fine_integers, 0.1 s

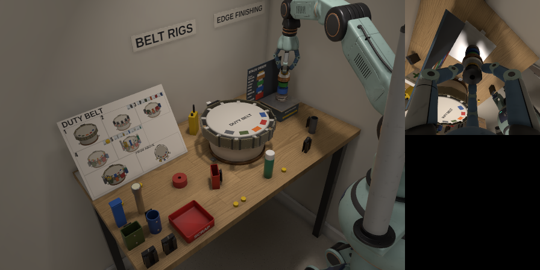R 608 -242 240, 1 0 -100, -99 -15 -1, 40, tips 0 -28 146, 24 14 147, -25 14 147. Camera -252 790 832, 67 -45 -59, -58 -81 -4
60841,-24223,23967,-23792,20446,-67,4036,0,-2816,14644,2428,1387,14680,-2462,1417,14662

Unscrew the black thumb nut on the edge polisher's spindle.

60870,-24228,23991,-23803,20434,-69,1936,0,-2199,14644,1973,1148,14684,-1874,1115,14662
